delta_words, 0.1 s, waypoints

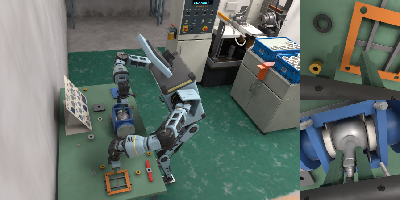R -111 1169 1316, 0 100 0, 27 0 -96, 20. L -124 1301 884, -1 100 0, 27 0 -96, 34. Base. Camera 1357, 5 63 78, 100 -8 0

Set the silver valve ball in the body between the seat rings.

R right 0 tipaway 0 open 17 L right 0 tipaway 0 B500501500
